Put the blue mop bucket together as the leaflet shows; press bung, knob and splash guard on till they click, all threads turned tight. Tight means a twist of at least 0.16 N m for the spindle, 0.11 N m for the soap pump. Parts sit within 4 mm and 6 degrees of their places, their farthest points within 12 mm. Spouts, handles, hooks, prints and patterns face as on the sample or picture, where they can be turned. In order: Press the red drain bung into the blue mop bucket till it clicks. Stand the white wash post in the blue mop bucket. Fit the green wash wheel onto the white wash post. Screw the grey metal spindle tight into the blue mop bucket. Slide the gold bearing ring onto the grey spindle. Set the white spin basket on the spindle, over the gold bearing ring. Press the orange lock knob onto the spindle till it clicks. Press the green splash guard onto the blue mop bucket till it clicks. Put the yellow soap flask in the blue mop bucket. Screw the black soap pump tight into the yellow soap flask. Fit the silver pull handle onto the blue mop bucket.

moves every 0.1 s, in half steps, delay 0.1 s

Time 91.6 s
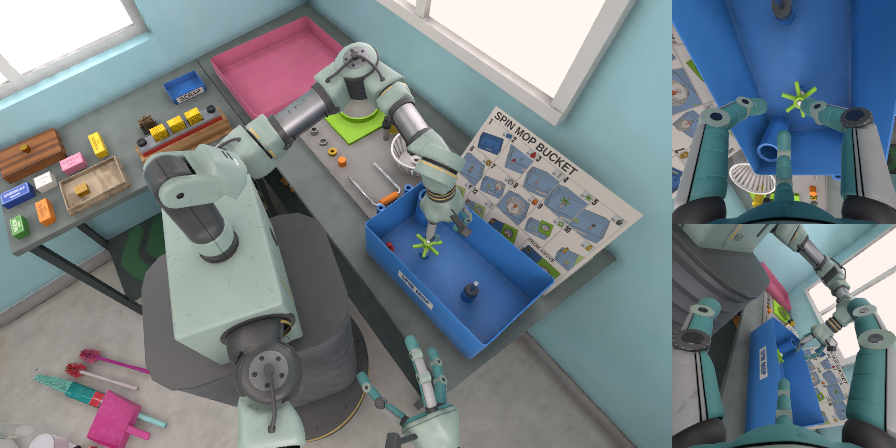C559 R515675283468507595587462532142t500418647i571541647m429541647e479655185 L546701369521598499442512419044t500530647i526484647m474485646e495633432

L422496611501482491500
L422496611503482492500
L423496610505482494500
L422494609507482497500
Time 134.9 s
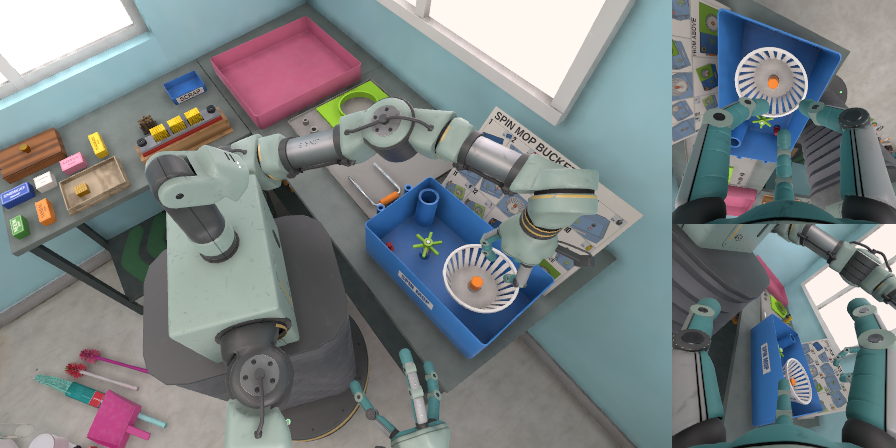C559 R511675277477507597589462524142t500418647i571541647m429541647e466655182 L569673324499600501488500401040t500528647i524486647m476486647e515622368

B500502445
B500502459
B500501478
hold
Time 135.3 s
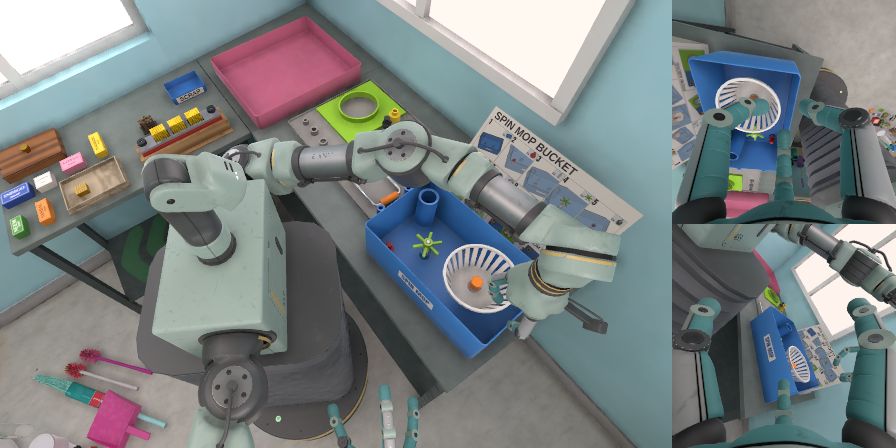C559 R501675265493507600592462509142t500418647i571541647m429541647e441655179 L566672301499600501472501404040t500528647i524486647m476486647e520622354

hold
L495498502
hold
hold
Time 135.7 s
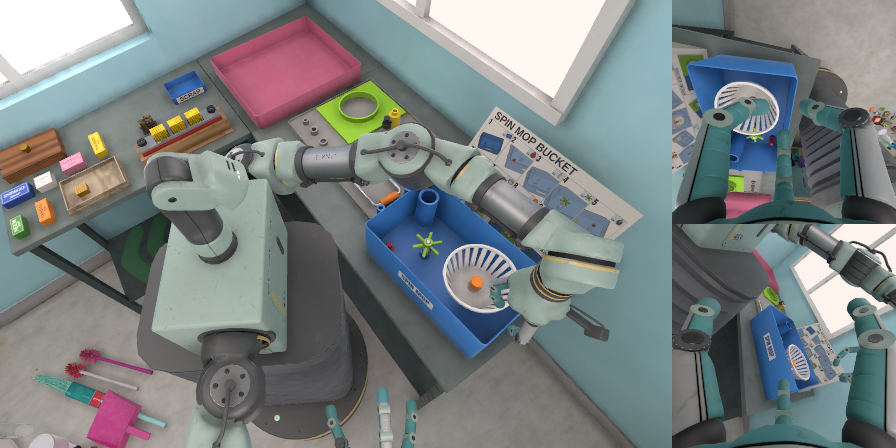C559 R501675265493507600592462509142t500418647i571541647m429541647e442655179 L566673302499600501472501404040t500528647i524486647m476486647e520622354

hold
hold
hold
E512500
E535500
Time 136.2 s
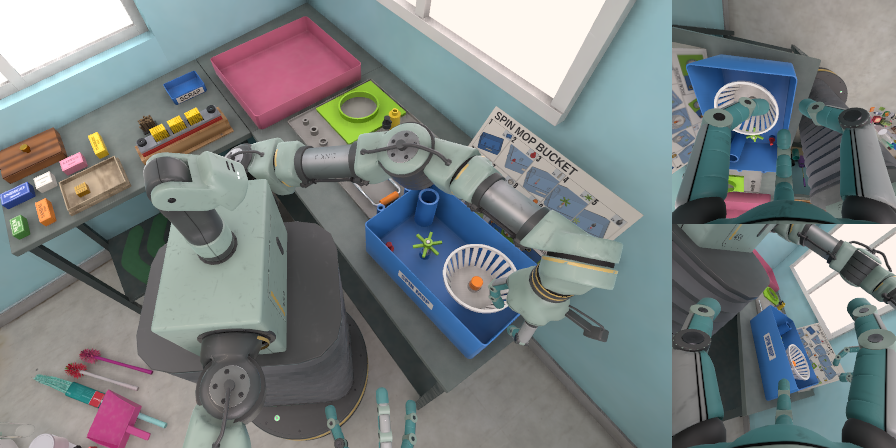C559 R501675265493507600592462509142t500418647i571541647m429541647e442655179 L566673301499600501472501404040t500528647i524486647m476486647e520622354

E559500
E569500
E556500
hold
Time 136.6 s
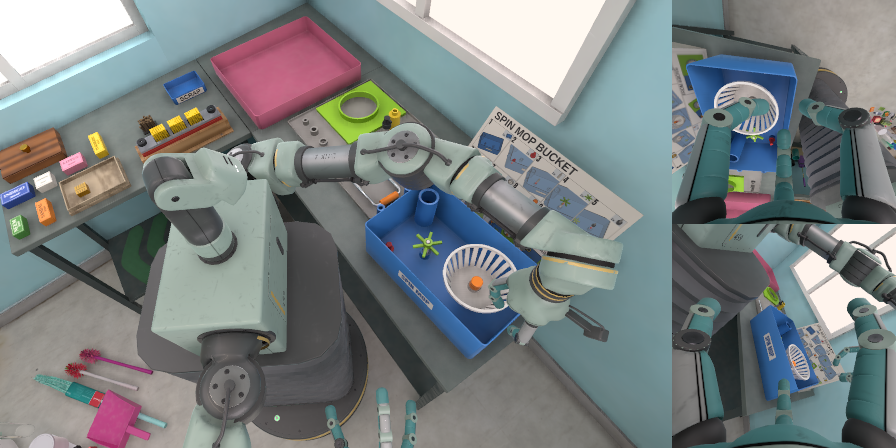C559 R501675265493507600592462509142t500418647i571541647m429541647e442655179 L566673301499600501472501404040t500528647i524486647m476486647e520622354

hold
hold
hold
hold
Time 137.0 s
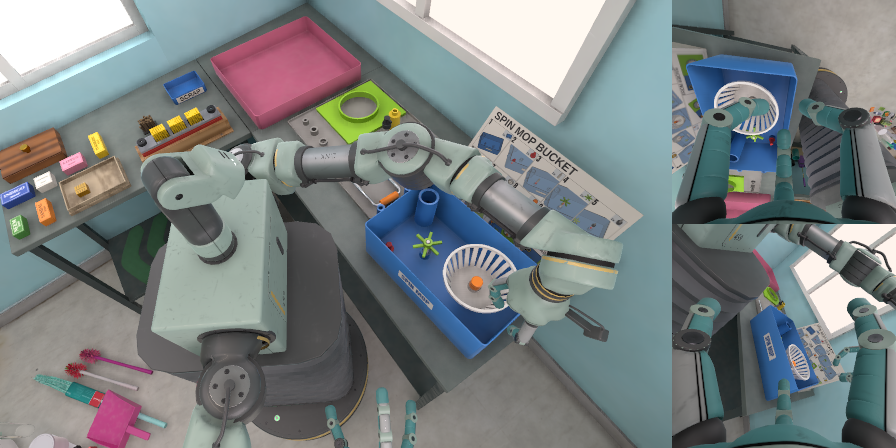C559 R501675265493507600592462509142t500418647i571541647m429541647e442655179 L566673301499600501472501404040t500528647i524486647m476486647e520622354

hold
L491492521498498496500
L485488542497496495500
L475488574493494489500
L467498596493494487500
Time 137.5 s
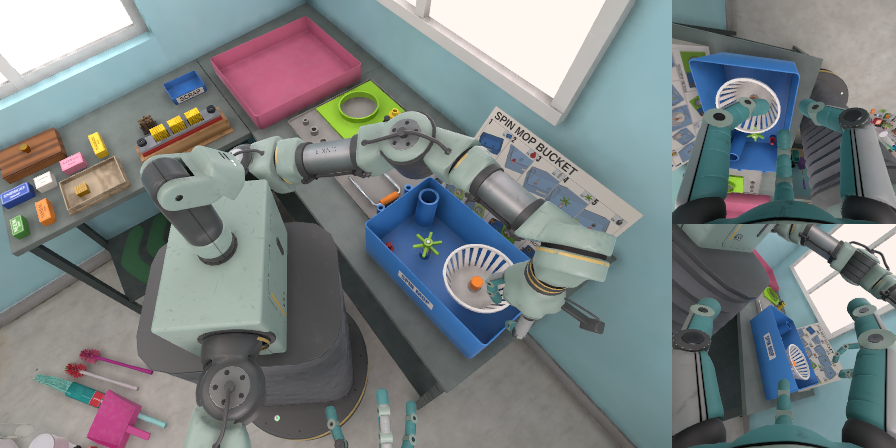C559 R501675265493507600592462509142t500418647i571541647m429541647e442655179 L565671307502600500474500403040t500528647i524486647m476486647e522619365

L461508617492492484500
L458514625492490484500
L455518628492490484500
L455520628494490482500
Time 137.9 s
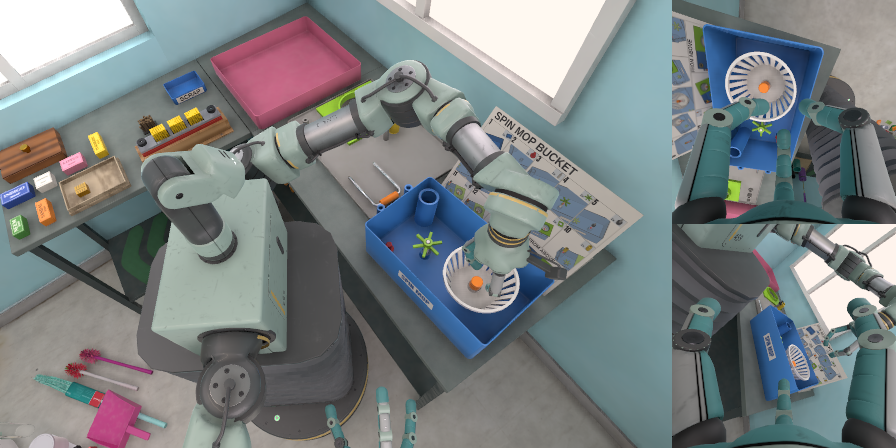C559 R501675265493507600592462509142t500418647i571541647m429541647e442655179 L559674327512599495479498402040t500528647i524486647m476486647e521618394

L457522629496490482500
L457522629498490483500
L457524629500490484500
L457522629501490486500
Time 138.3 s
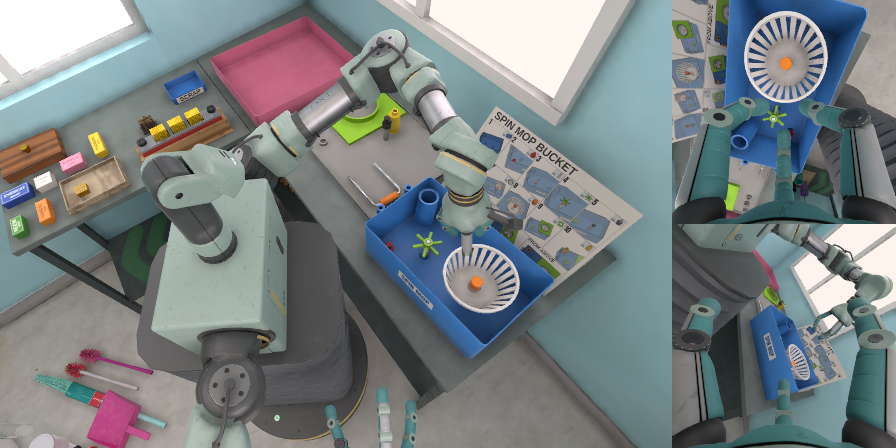C559 R501675265494507600592462509142t500418647i571541647m429541647e441655179 L553677347522597494484498401040t500528647i524486647m476486647e516620413

L457522629504490485500
L459522630506490487500
L458522627509488489500
L460522629509488492500
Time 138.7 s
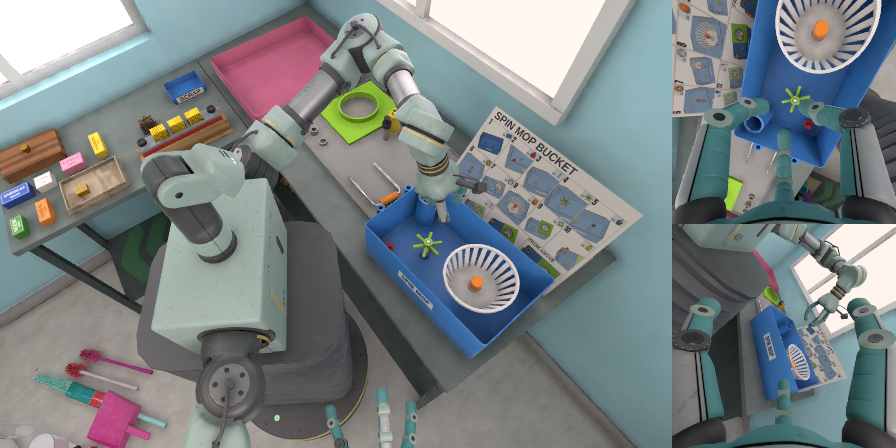C559 R501675265494507600592462509142t500418647i571541647m429541647e442655179 L545682372532595498491501400040t500528647i524486647m476486647e501625439

L458522627511488493500
L460522629511488493500
L460522629511488496500
L460524629511488499500
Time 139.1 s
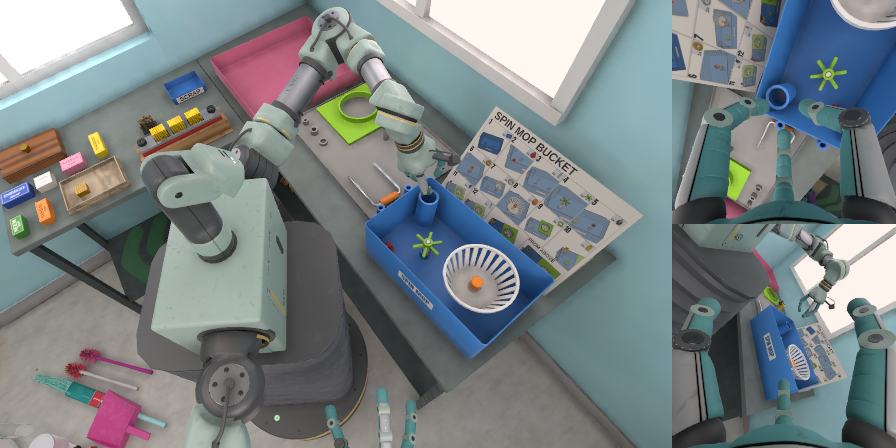C559 R501675265493507600592462509142t500418647i571541647m429541647e442655179 L539686394536593506498507400040t500528647i524486647m476486647e486630453

L461522627510488500500
L459524626510488503500
L461522627510488503500
L461522627511488506500
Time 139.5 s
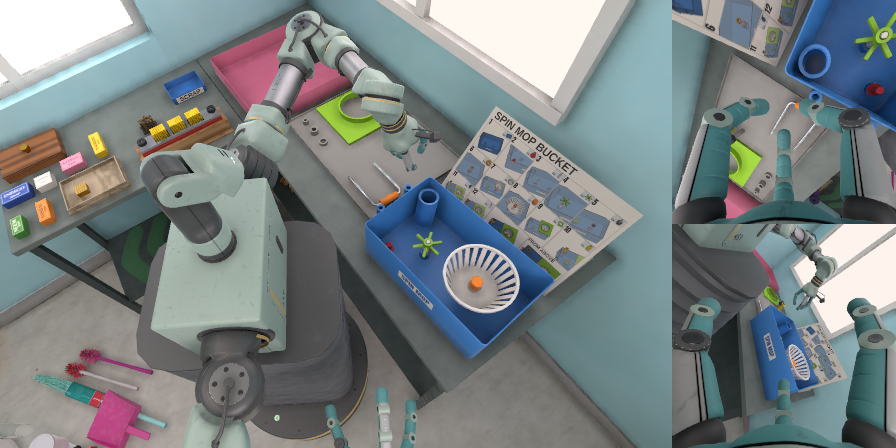C559 R501675265493507600592462509142t500418647i571541647m429541647e442655179 L532690416534593514505513401040t500528647i524486647m476486647e468637464

L461520627508488509500
L461522627505488509500
L461522627504488511500
L463522628501488511500
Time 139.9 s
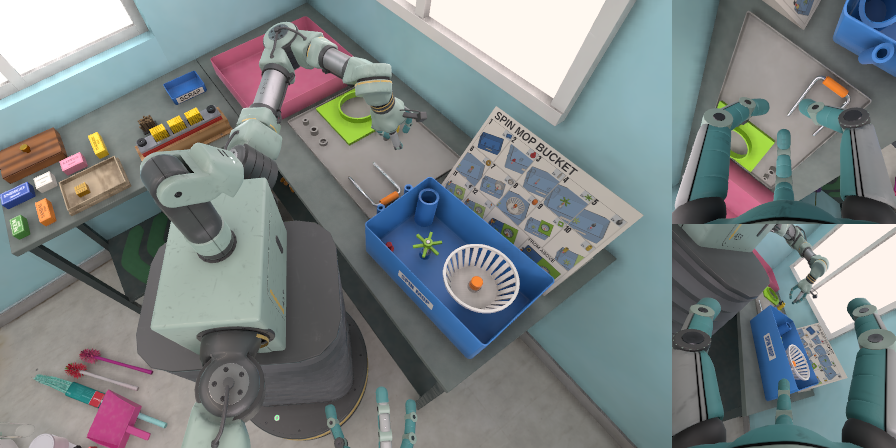C559 R501675265493507600592462509142t500418647i571541647m429541647e442655179 L526695439528594519511517402040t500528647i524486647m476486647e453647469

L463520628500488513500
L463522628497488513500
L461522627497488513500
L461522627494488513500
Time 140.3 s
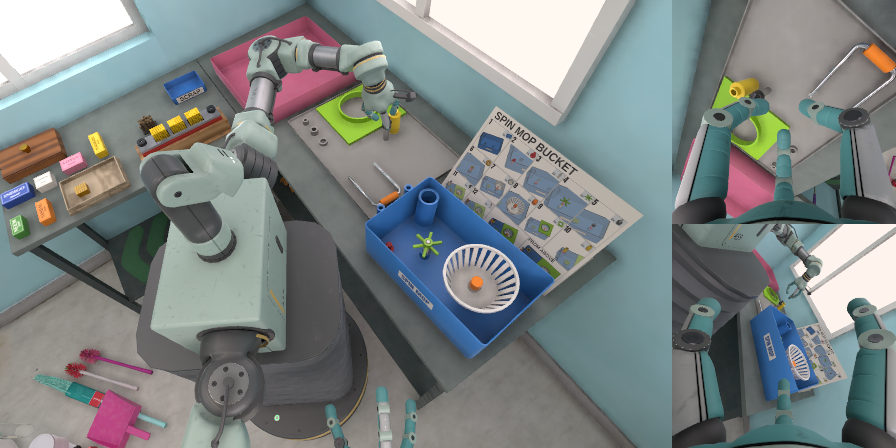C559 R501675265493507600592462509142t500418647i571541647m429541647e442655179 L520698458521596520516516403040t500528647i524486647m476486647e444654470

L461520627493490512500
L463522628490490513500
L463522628490490513500
L463522628487490513500
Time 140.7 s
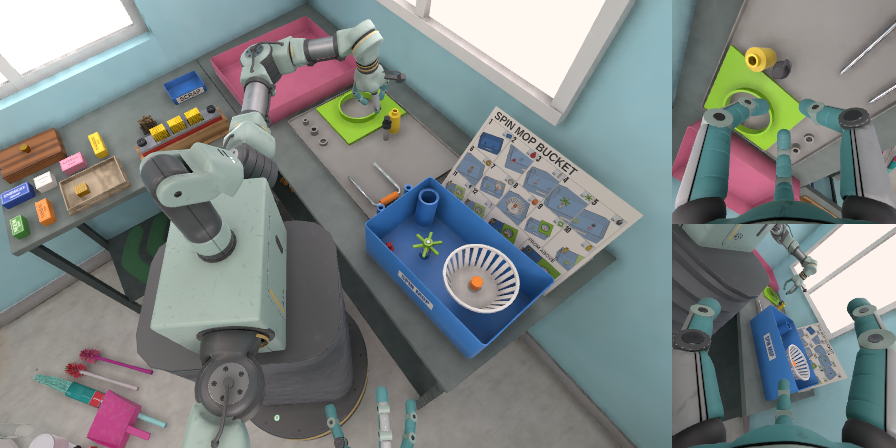C559 R501675265494507600592462509142t500418647i571541647m429541647e442655179 L513703483511598514522512403040t500528647i524486647m476486647e437659470

L463522628486490512500
L463524628484490510500
L464528620485490509500
L466530611487490507500
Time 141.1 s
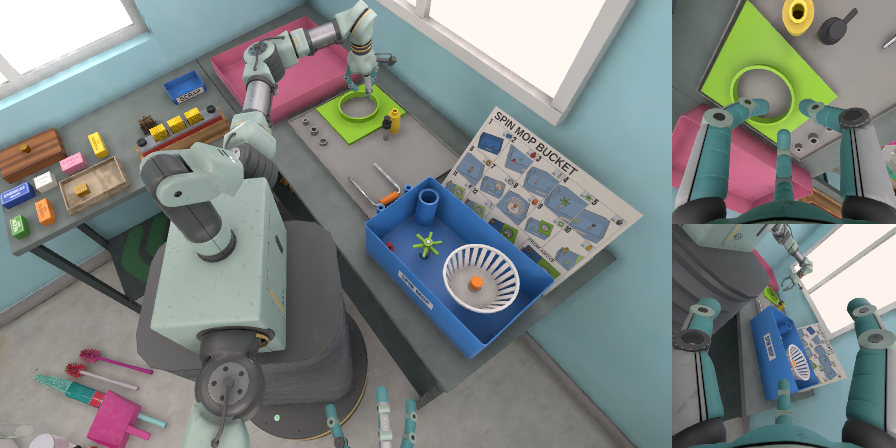C559 R501675265494507600592462509142t500418647i571541647m429541647e442655179 L507707503504600506526505404040t500528647i524486647m476486647e440657470

L472534585489492507500
L479538555e549484496
L490532525
L495518509500498500500
